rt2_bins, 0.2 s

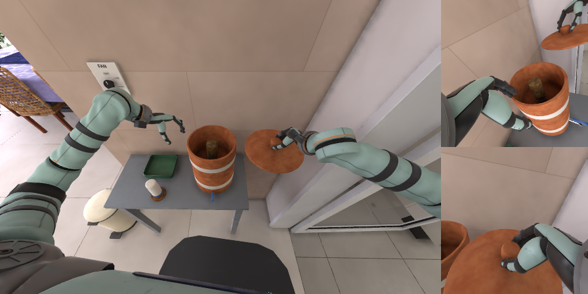R 462 -142 374, 19 54 -82, 95 -32 0, 27, tips 13 19 105, 18 60 106, 3 58 106. L 453 223 376, -13 -29 -95, -89 46 -2, 57, tips 13 -7 105, 17 -75 106, 4 -77 105. Base. Head 7 47. Camera 90 9 758, 65 8 -76, 12 -99 0

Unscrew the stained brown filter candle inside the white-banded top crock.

0 125 114 127 128 128 128 214 128 128 128 128 128 128 128 128 128 131 126 127 135 126 101 46 128 128 128 128 128 128 128 128 128 128 128 128 128 128
